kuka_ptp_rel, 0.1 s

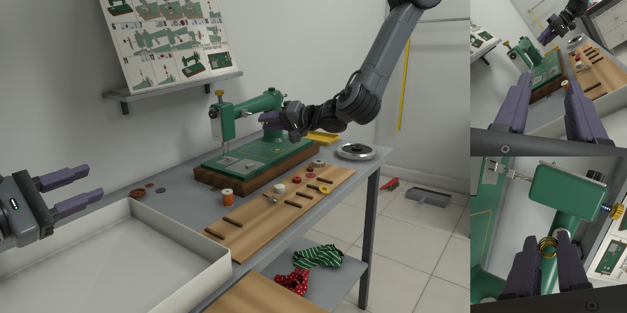R joints -31 28 -53 79 61 28 98, 218 -222 185, 98 12 -17, 9 50 86, 21. L joints 2 51 -85 50 62 93 -156, 153 328 225, 1 -100 0, -72 -1 -69, 38. Torso joints 690. Base. Camera -373 507 449, 66 -66 -36, -73 -68 -7

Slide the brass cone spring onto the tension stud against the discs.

R: PTP_REL {A1 -0.19, A2 -1.79, A3 1.57, A4 -1.82, A5 0.93, A6 2.56, A7 3.44}
R: GRIP(19.7)
L: PTP_REL {A1 0.04, A2 -0.05, A3 -0.05, A4 -0.01, A5 0.02, A6 -0.04, A7 0.01}
